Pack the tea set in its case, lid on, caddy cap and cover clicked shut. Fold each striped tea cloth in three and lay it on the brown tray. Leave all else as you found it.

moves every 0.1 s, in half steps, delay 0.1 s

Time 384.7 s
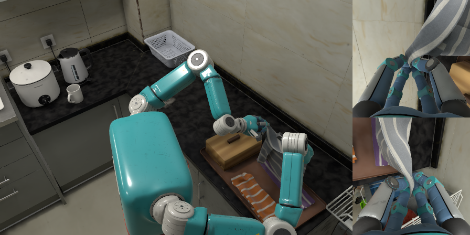C544 R600741437541584535591467474000t500497623i507500625m500508628r495500627e559742366 L575741483586539532503559419000t500506623i505500621m500495624r495500626e512690530

L496498498525508493500
L496498498523506493500
L496498498518504495500
L497498501515504496500
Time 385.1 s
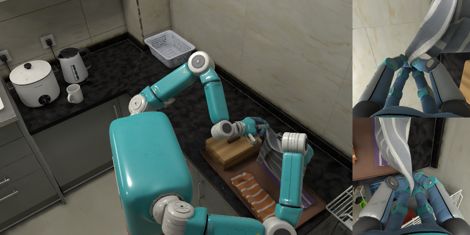C544 R600741437541584535591467474000t500497623i507500625m500508628r495500627e559742366 L575742483590529533502572431000t500506623i505500621m500495624r495500626e512690526

L497498501512504497500
L496498498510502498500
hold
hold
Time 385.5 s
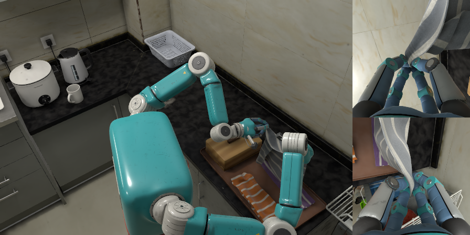C544 R600741437541584535591467474000t500497623i507500625m500508628r495500627e559742366 L575742483591524533503577437000t500506623i505500621m500495624r495500626e512689524

hold
hold
hold
hold
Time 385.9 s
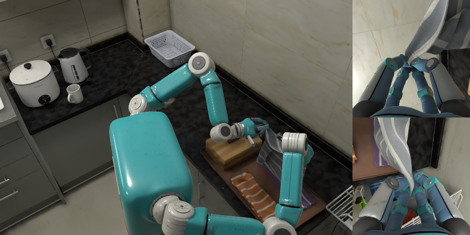C544 R600741437541584535591467474000t500497623i507500625m500508628r495500627e559742366 L575742483591524534503577437000t500506623i505500621m500495624r495500626e512689524

hold
hold
hold
hold
hold
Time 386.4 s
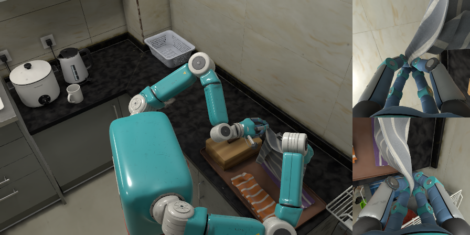C544 R600741437541584535591467474000t500497623i507500625m500508628r495500627e559742366 L575742483591524534503577437000t500506623i505500621m500495624r495500626e512689524

L497496501499500502500
L497496503497496503500t500469474i463500463m500539457r545500452
L495496507497494503500t500474480i468500473m500534468r539500464
L495498507496492505500t500479486i475500482m500528478r532500475
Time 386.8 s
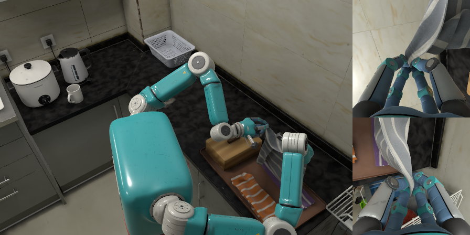C544 R600741437541584535591467474000t500497623i507500625m500508628r495500627e559742366 L575742483590526534503577436000t500506623i505500621m500495624r495500627e512689525

L495496507494492504500t500485492i483500491m500520487r524500485
L493496506494492504500t500488493i486500493m500516489r520500488
L493496506494490504500t500489495i489500495m500514492r517500491
L495496507496490505500t500491495i490500496m500512493r514500492
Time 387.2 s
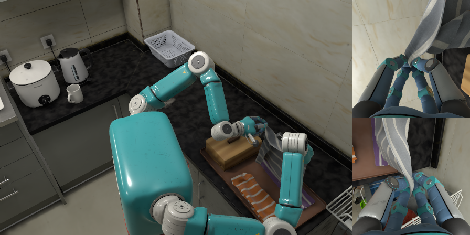C544 R600741437541584535591467474000t500497623i507500625m500508628r495500627e559742366 L574742485587530538504574433000t500507624i506500622m500494625r495500627e512689525

L496496505496492505500t500492496i491500497m500511494r513500494
L496496505497496503500i492500497m500510494r512500494
L497496503497498501500t500493496i493500497m500509495r511500494
Li493500497m500508496r510500495
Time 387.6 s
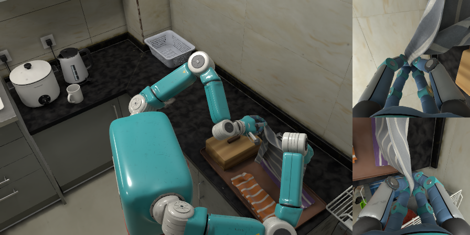C544 R601741437541584535591467474000t500497623i507500625m500508628r495500627e559742366 L573742486584534542505572431000t500508625i506500623m500494625r495500627e512689526

Li494500497
Lm500507496r509500495
Lt500493497
Lr509500496
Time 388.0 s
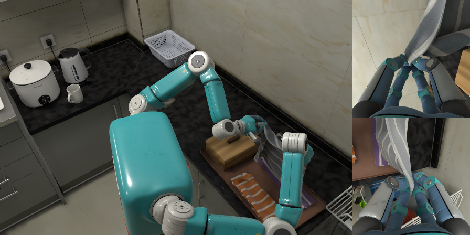C544 R600741437541584535591467474000t500497623i507500625m500508628r495500627e559742366 L573742486584535542506572430002t500508625i507500624m500493625r494500627e512689526

Lm500508496
Li494500497
hold
hold
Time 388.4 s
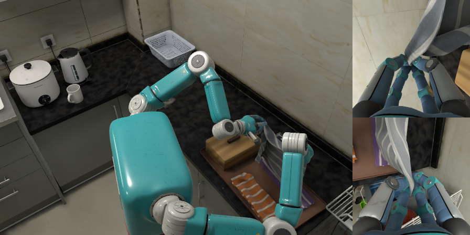C544 R600741437541584535591467474000t500497623i507500625m500508628r495500627e559742366 L573742486584535542506572430002t500508625i507500624m500493625r494500627e512689526

L498498499
hold
hold
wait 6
R500498496 Lt500493497
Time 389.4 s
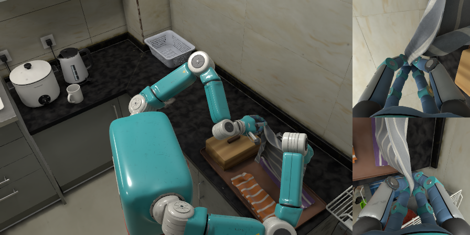C544 R600741437541584535591467474000t500497623i507500625m500508628r495500627e559742366 L573742486584535542506572430002t500508625i507500624m500493625r494500627e512689526

R501498494
R501496492
R503496493
R504496491
